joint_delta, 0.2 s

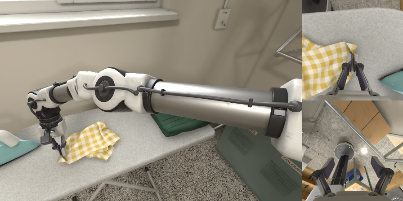R joints 154 0 88 0 -66 0, 564 -247 1330, 0 0 -100, 0 -100 0, 96. L joints 53 75 23 26 -74 -50, 79 861 908, -25 -19 -95, -61 79 0, 3. Torso joints 810. Camera -125 451 1461, 72 24 -64, 35 -94 4

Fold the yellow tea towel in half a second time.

R500500500500500500500 L497501505506508492497
